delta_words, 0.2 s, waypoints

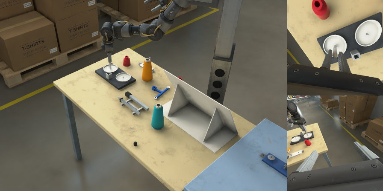R 49 960 2150, -84 42 -34, -42 -10 90, 110. L -208 1114 1695, 1 100 0, 13 0 -99, 20. Camera 1211, 0 64 77, 100 -1 0

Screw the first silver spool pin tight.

R right 0 L right 0 tipnear 1 ccw 30
